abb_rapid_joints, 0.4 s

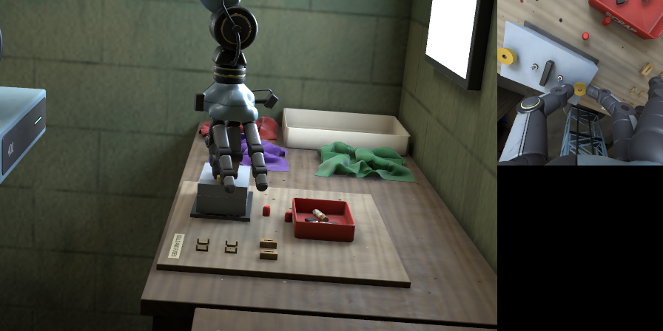R joints -53 31 -25 125 27 29 78, 504 274 904, 0 0 -100, 32 -95 0, 20, tips 0 -23 175, 30 120 161, 0 20 177, -30 118 163. Torso joints 516. Camera 444 -1261 1326, 7 96 -26, 100 -5 7
MoveAbsJ [-53.1,30.9,-25.3,125.0,27.2,29.1,77.9], vmax, fine, tool0;
g_MoveTo 19.5;
Set_thumb [0.0,-22.7,175.0];
Set_index [30.3,119.7,160.9];
Set_middle [0.0,20.1,177.4];
Set_ring [-30.3,118.1,162.7];
Set_torso [516.1];

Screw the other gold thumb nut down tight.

MoveAbsJ [-63.0,34.3,-37.4,125.0,39.6,32.5,116.8], vmax, fine, tool0;
g_MoveTo 4.7;
Set_thumb [0.0,-11.6,170.8];
Set_middle [0.0,0.2,169.3];
Set_ring [-30.3,122.8,158.3];
